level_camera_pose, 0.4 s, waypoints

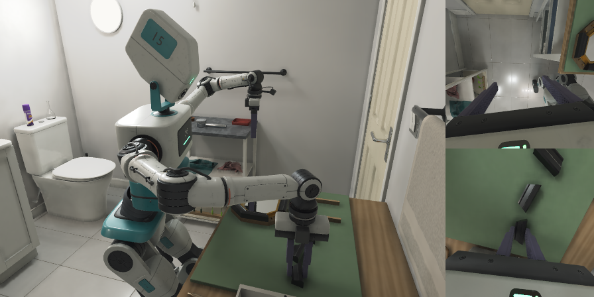R 193 604 652, 0 100 0, 99 0 -17, 29. L 147 460 1431, 0 100 0, -13 0 -99, 124. Base. Camera 642, 0 36 93, 100 1 0
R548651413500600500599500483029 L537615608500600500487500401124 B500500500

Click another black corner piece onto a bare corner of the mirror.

R548640417500600500597500477019
